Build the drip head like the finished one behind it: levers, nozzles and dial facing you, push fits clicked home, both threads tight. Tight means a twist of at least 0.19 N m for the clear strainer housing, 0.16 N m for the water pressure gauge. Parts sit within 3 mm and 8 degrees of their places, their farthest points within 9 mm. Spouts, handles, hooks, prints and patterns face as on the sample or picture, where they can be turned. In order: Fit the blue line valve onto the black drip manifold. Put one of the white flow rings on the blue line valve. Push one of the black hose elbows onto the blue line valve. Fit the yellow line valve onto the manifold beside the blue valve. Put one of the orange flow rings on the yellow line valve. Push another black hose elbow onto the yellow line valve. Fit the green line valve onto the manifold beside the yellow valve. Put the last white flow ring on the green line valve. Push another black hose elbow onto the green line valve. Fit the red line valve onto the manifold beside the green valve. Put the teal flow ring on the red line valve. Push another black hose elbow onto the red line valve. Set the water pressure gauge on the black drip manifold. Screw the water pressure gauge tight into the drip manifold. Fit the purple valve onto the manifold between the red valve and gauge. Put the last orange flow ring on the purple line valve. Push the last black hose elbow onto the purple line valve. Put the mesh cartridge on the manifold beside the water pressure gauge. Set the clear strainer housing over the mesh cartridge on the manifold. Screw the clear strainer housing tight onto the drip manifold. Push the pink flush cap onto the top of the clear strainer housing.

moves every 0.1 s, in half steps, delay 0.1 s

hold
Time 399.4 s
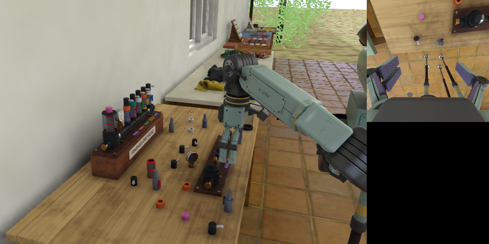C522 R537605454500600500537500593120e584570381

Re491510499
Re480524498
hold
Re489514499
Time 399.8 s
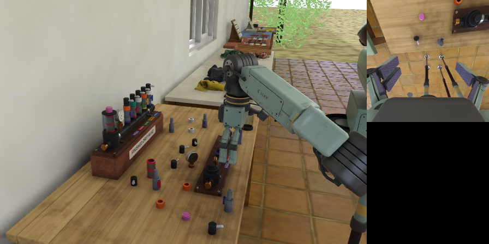C522 R537605454500600500537500593120e581574380

hold
hold
hold
B500498501
B501495502
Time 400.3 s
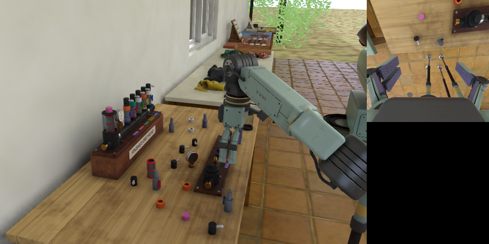C522 R537605454500600500537500593120e580574380

B502490504
B503485506
B504480508
B505476510
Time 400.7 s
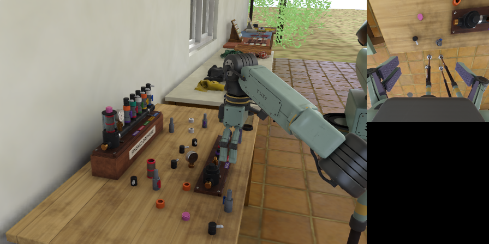C522 R538605457500600500536500593120e582574385

B506472512
B507468513
B508465514
B508462516
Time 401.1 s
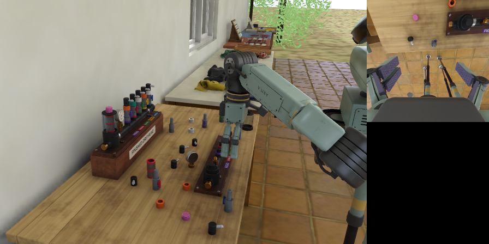C522 R539605464500600500533500594120e586574394

B509460517
B509458518
B510457518
B510456519
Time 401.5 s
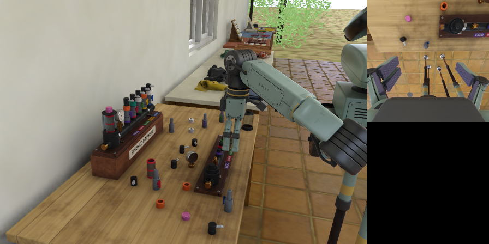C522 R541605474500600500529500596120e590574404

B510455519
B510454519
B509455518
B509456518
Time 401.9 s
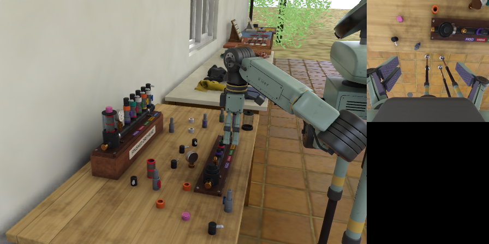C522 R542605486500600500524500597120e595574419

B509458518
B509460517
B509462516
B508465514
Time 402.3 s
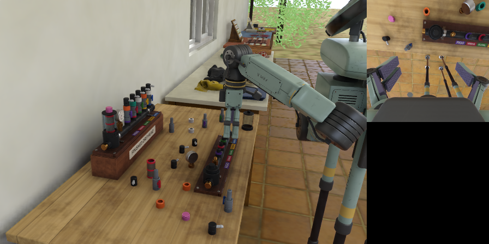C522 R542605497500600500518500598120e599574433

B507468513
B506472512
B505475511
B504480508
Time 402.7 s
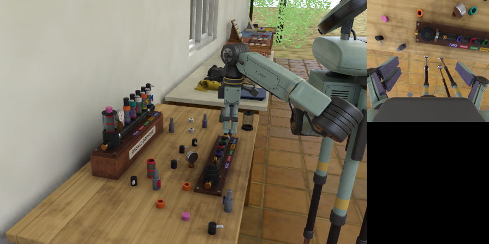C522 R542605507500600500514500599120e602574446

B503484507
B502489505
B501494503
hold
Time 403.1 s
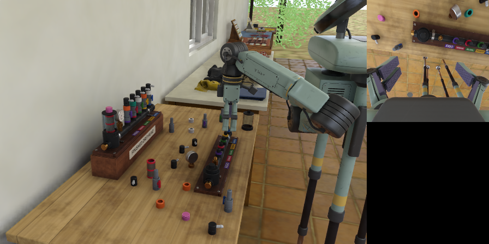C522 R542605510500600500512500599120e603574450

hold
R501508489500496500460
R498516475500490500460
R497530453500482500460e546504491
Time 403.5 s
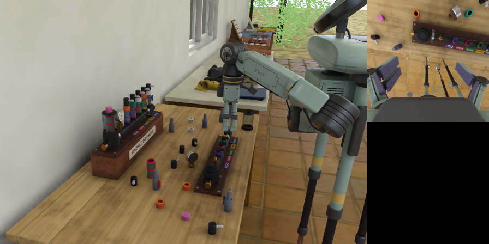C522 R542606509500600500510500599119e604576450

R497544432500476500460e565498493
R499554414500470500460e571510491
R497560408500468500460
R496562404500466500460
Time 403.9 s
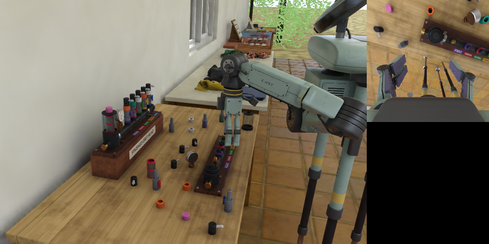C522 R541614497500600500495500600093e614576448

R497562408498466501460
R497560415498468501460
R497558425498470501500
R498544450498480501500e520516498
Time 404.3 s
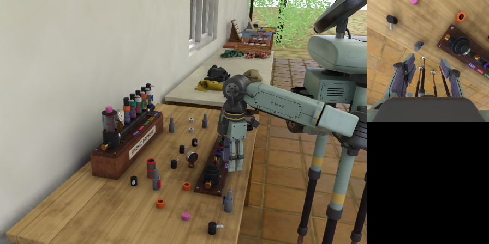C522 R541627478500600500472500596056e623585446

R499530471498484501500
R499514490498470501500
R499506496498448501500
R500500500500420500500
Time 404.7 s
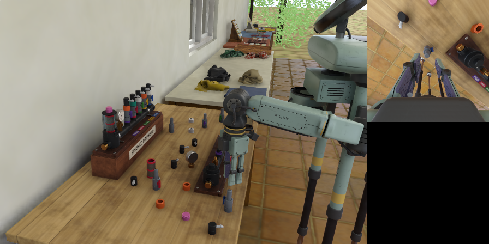C522 R540634470500600500451500587034e626586446

R500498500500400500500
R500498500500408500500
R500500500500432500500e501488504
R500500500500462500500
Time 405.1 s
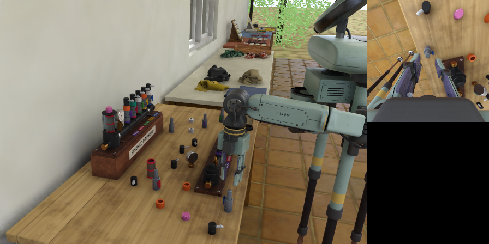C522 R540634470500600500412500547034e627581447

R501500502500482500500
hold
hold
hold
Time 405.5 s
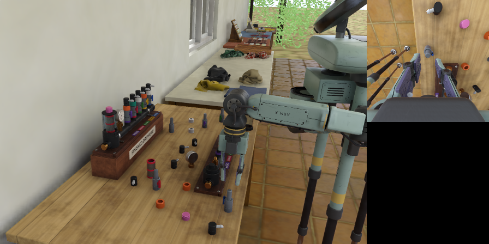C522 R540634470500600500405500530034e627581447

R499506498500498500500
R499512498500494500500
R499524498500488500500
R499534498500484500500
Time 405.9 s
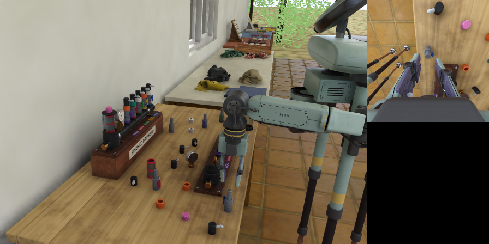C522 R540635470500600500404500527034e627581447

R499538498500486500500
R499538498500490500500
R500540500
R498540501500498500472
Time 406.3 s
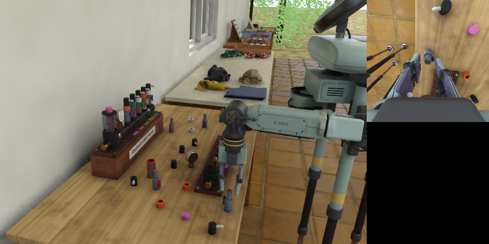C522 R540644470500600500402500519034e627585446

R500530500
R500516500
hold
hold
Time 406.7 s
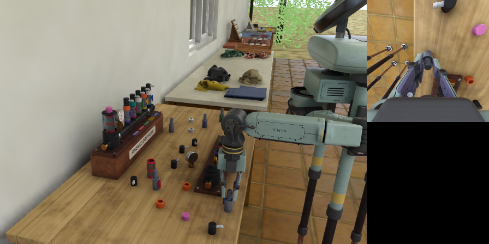C522 R540649470501600500402501518014e627586446

hold
hold
hold
R501488502500502500500
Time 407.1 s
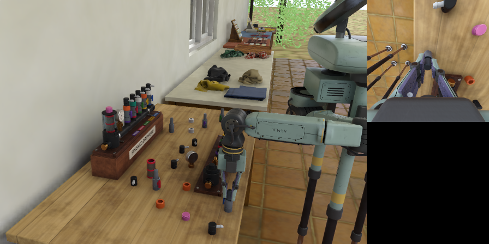C522 R540649470501600500402501518013e627586446

R500474506500506500500
R504460530500514500500
R507454559500526500500
R508456584500534500500
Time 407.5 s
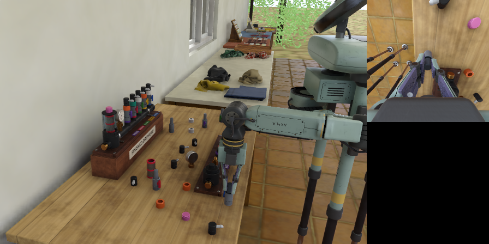C522 R541641476500600499404500528013e626583446

R510462600500536500500
R512466608502538499500
R513472609502540499500
R513474611502542499500
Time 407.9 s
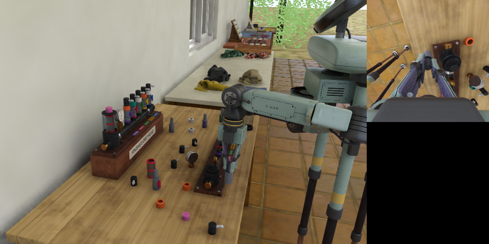C522 R543634498500600499416500554013e618579447

R513478609502538499500e436478510
R511478612502538499500e426472518
R512476614502540499500e415470524
R511476612502540499500e398492523
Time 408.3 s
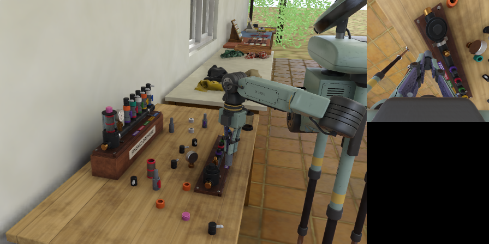C522 R546629521500600499434501575013e603573451

R512476614502540499500e383504530
R511478612502540499500e384496544
R511478610502538499500e383496555
R512476614502540499500e376500566
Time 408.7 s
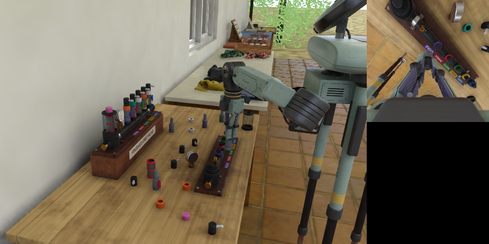C522 R549624544500600499457501590013e579572459

R512476614502540499500e385492580
R511478610500538500500e403480589
R511478610500538500500e398498599
R511478612502540499500e404504605
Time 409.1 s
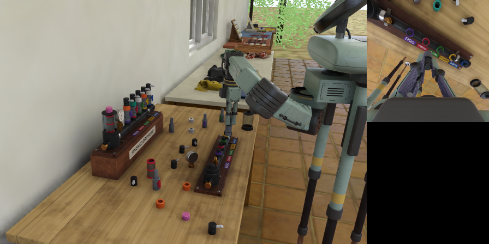C522 R552619567500600499485501599013e556570478

R511482612502540499500
R511488612503538501500
R511498610503538501500e435518616
R511518597502536499500e441536608
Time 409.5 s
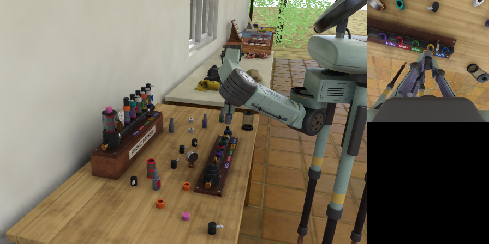C522 R554617591500600499513501599013e541570503

R507536580502532499500e458532585
R505538549503522501500e478520549
R502530520503516501500
R499520503503530501500
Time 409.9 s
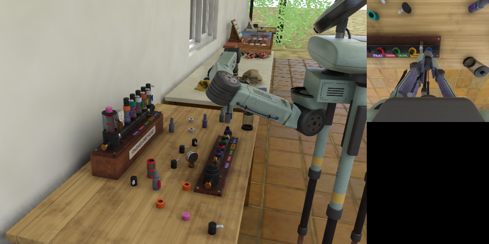C522 R556623602500600499530501596013e536574515

R497508499500552500500e494516500
R499500498500580500500e493520504
R500498500500598500500
R500500500500588500500
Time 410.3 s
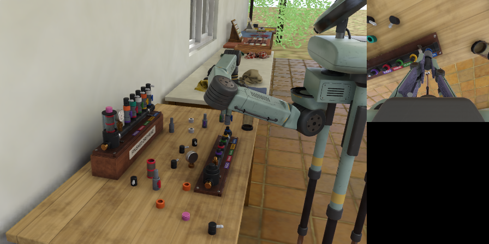C522 R556624602500600500568500574013e534579515

R500502500498566501500e496508506
R500500500500540500500e505484496
R499498498500518500500
Re504490494
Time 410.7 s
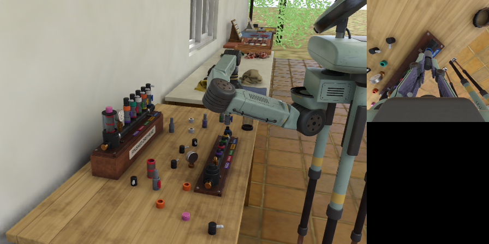C522 R556624602500600500592500539013e533581516

hold
hold
hold
R503506501500496500500
R507514502500492500500
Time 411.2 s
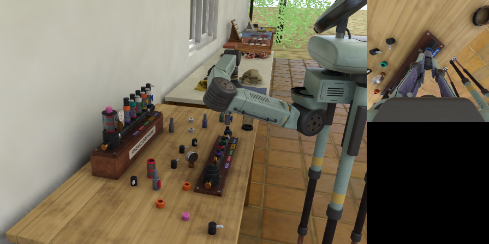C522 R556625602500600500592500539013e533580516

R506522500500492500500
R503524501500494500500
R500528500
R500528500
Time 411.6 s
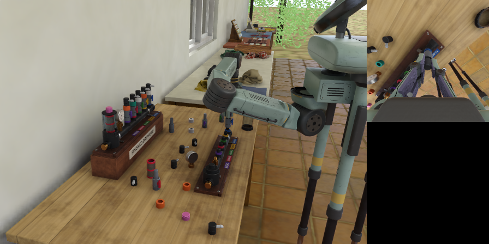C522 R557629602500600500590500544013e533582516

R500534500
R500538500
R500542500
hold
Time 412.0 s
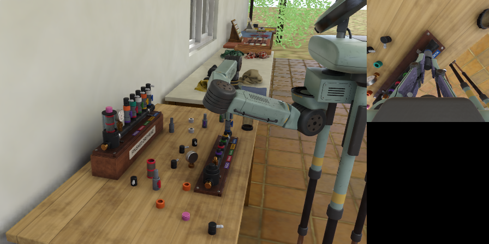C522 R557631602499600501590500544013e532583516

R498516501
R497500499
R499496498
R500496500500500500500
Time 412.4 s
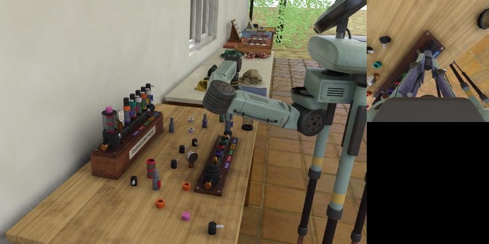C522 R557631602500600500590500544013e533583516

R500496500
hold
R500500500
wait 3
R500500500500500500510
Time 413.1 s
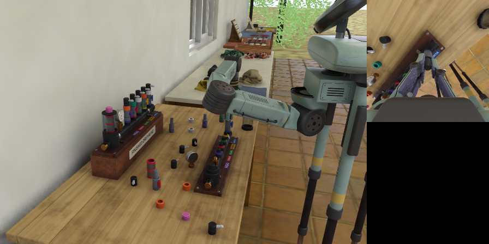C522 R557631602500600500590500544013e533583516

R500500500500500500508
hold
hold
R500500500500500500504
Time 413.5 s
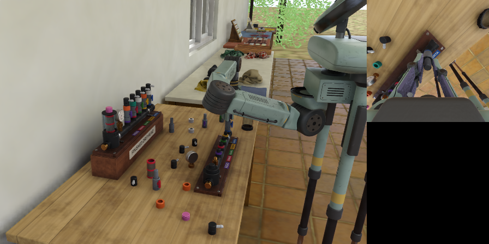C522 R557631602500600500590500544021e533583516

R500490500
R500476500
R497458503500498500500
R493444511500496500521
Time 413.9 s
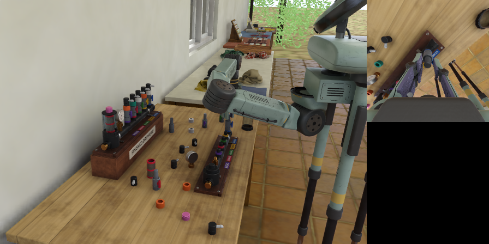C522 R557628602500600500590500544025e533582516

R479450532500494500500
R466468557500494500500
R452494577498492501500
R448512584500492500500
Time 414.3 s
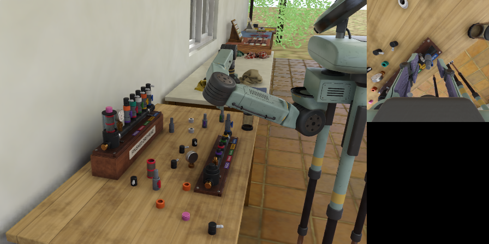C522 R552619611500600500588500548046e533577522

R446526587501490502500
R446532587501490502500
R446536587501492502500
R446538587503492501500
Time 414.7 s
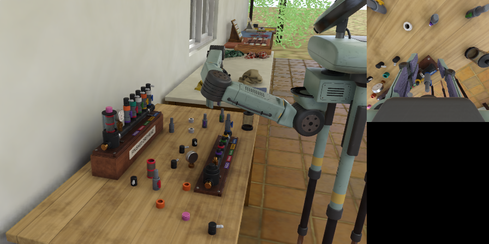C522 R539625631500600499584500554046e532580543

R448540584503490501500
R446540585503490501500
R446540587501490502500
R446542587501490502500
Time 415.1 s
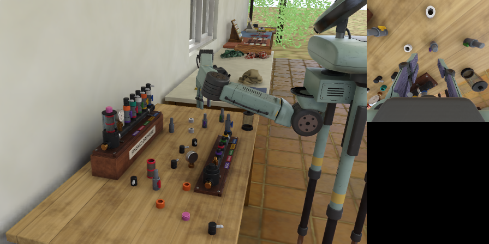C522 R528633649501600499580500560046e534585560

R448544584501492504500
R449544582503492503500
R456540571503492501500
R466536555501494502500
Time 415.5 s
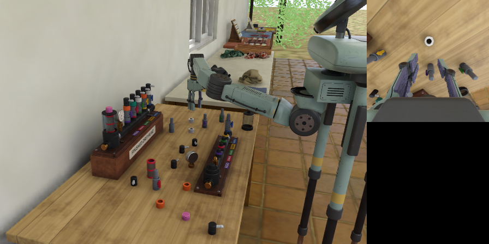C522 R519641665501600500576500564046e541591579

R478528535501496504500
R489518516
hold
hold
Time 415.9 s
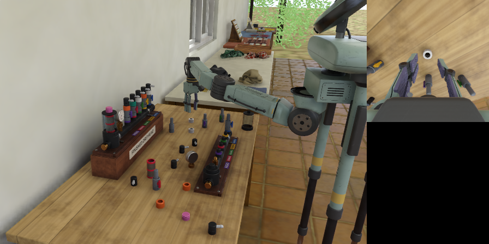C522 R516645670500600500575500566046e545593585

hold
R500510500
R500524500
R500544500
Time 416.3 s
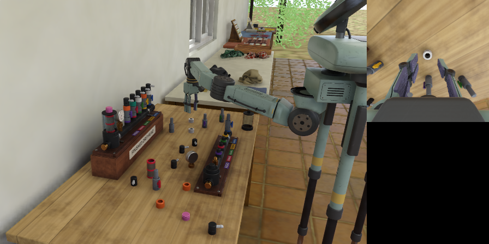C522 R516647670499600500575500566046e544594584

R497556499
R497558499
R499548498500500500472
R502532499
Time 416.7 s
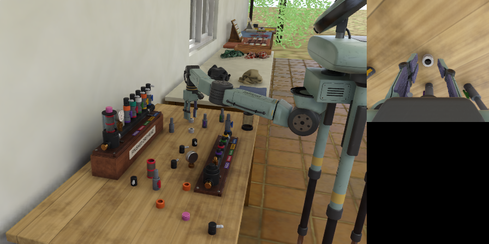C522 R515658670499600500575501566045e543599584

R500518500
hold
hold
hold
